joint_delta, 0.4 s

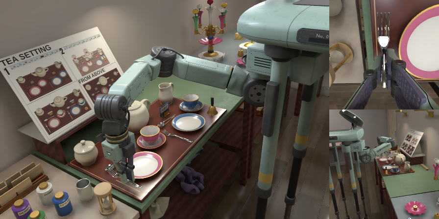R joints -27 106 -90 93 -74 89 110, 368 517 56, 0 0 -100, 17 -99 0, 6. Torso joints 545. Base. Camera -219 843 643, 66 -57 -49, -69 -72 -9

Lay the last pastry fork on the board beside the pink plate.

R501486483511484482506494 B500500500
